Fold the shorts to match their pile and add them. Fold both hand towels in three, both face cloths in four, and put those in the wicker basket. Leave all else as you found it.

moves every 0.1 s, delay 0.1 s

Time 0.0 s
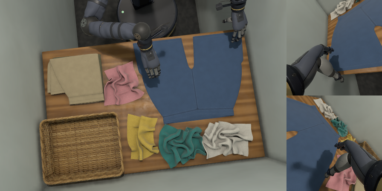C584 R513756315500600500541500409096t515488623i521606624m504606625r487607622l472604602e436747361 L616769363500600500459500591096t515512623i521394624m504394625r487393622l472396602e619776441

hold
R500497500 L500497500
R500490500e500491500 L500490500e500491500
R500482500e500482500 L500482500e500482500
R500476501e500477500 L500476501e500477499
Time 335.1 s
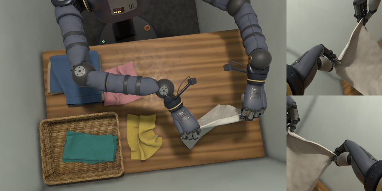C584 R552707235540575448537435434000t513543624i522551626m503551626r487547622l473549609e445697290 L600708253511584447517551584000t515454622i522441627m503443626r487451621l472450610e604714369

R492518519 L492519519502499500500
R492519519502500501500 L492518519502499500500
R493519519502500501500 L493518519502499500500
R493519519502500502500 L493519519503500500500
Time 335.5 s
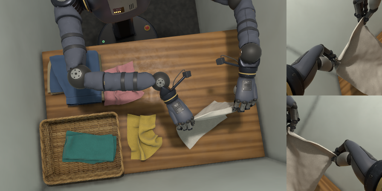C584 R549715243539577449537436432000t513543624i522551626m503551626r487547622l473549609e440700288 L596716261512586450516549586000t515454622i522441627m503443626r487451621l472450610e607717378

R493518519 L493519519e505500520
R492518519501500501500 L492518519502499499500
R492518517502500501500e495504499 L493517518
R495511511e497501499 L495511511502499500500e502501510
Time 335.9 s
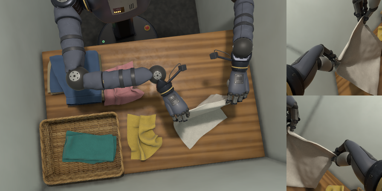C584 R546724252538578451538438431000t513543624i522551626m503551626r487547622l473549609e437704287 L593724270513587452515546587000t515454622i522441627m503443626r487451621l472450610e609718387

hold
hold
hold
hold
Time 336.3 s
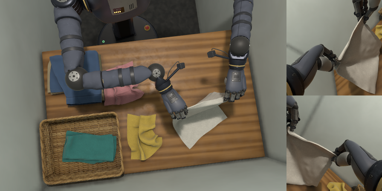C584 R545725253537579451539439431000t513543624i522551626m503551626r487547622l473549609e436704287 L592726272513588453515545588000t515454622i522441627m503443626r487451621l472450610e609718389

hold
L501499500
hold
R500500500
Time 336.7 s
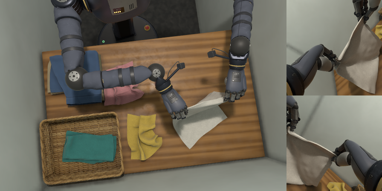C584 R545725253537579452539439431000t513543624i522551626m503551626r487547622l473549609e436704287 L593726272513588454515545588000t515454622i522441627m503443626r487451621l472450610e609718389

L500499500
hold
hold
hold
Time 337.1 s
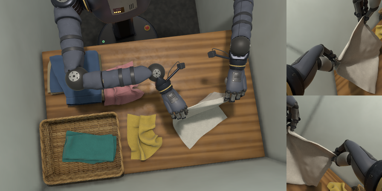C584 R545725253537579452539439431000t513543624i522551626m503551626r487547622l473549609e436704287 L593726271513588453515545588000t515454622i522441627m503443626r487451621l472450610e609718389

hold
R496508508 L497508508
R493515516501500501500 L494516516501499499500
R492519520502500501500 L492519520502499499500
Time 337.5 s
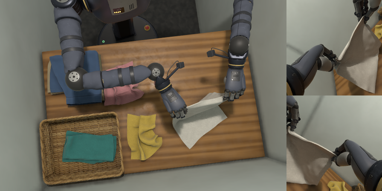C584 R544728255537579452539440430000t513543624i522551626m503551626r487547622l473549609e436705287 L592728274513588454515544588000t515454622i522441627m503443626r487451621l472450610e610718390

R493518519502500501500 L492518520502499500500
R493519519 L493519519503499500500
R493519519501500501500e498507500 L493519518503499500500
R492519519e498507500 L493519518502499500500
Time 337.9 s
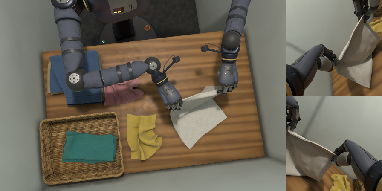C584 R541736264536581453540441429000t513543624i522551626m503551626r487547622l473549609e434709287 L589736282514589457514541590000t515454622i522441627m503443626r487451621l472450610e610719398

R492519519501500501500e498508500 L493518519502499500500
R492519519502500501500e498509500 L492519519503499500500
R493518518502500501500 L492518518
R492520518 L493519519502499500500
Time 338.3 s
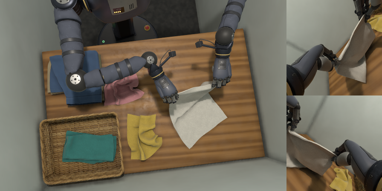C584 R538744272535582455540443428000t513543624i522551626m503551626r487547622l473549609e433713287 L585744290515590460512539591000t515454622i522441627m503443626r487451621l472450610e611718405

R492519519501500501500 L493519519503499500500
R492518520501500501500 L492519519
R493518519502500501500e503509502 L493518519502499501500
R493519519e503509502 L493518519502499501500
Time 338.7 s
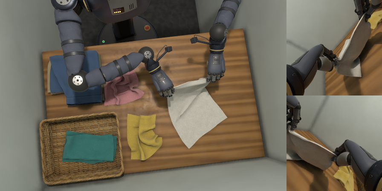C584 R534752280534583456541445427000t513543624i522551626m503551626r487547622l473549609e433718287 L582753298515591462511536592000t515455622i522441627m503443626r487451621l472450610e610716412

R492519519501500501500 L492519519503499500500
R492519519501500501500 L492519519503499500500
R492519519502500501500 L493518519502499500500
R493518519 L493518519502499500500
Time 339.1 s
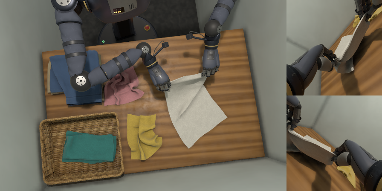C584 R531761288533584458541447426000t513543624i522551626m503551626r487547622l473549609e434723288 L579760307515593466509533594000t515455622i522441627m503443626r487451621l472450610e610714417

R493518519501500501500e504510503 L492519519502499500500
R492519519501500501500e504509503 L493518519502499500500
R492518519501500501500 L493518519502499500500
R492518520501500501500 L493518519502499500500
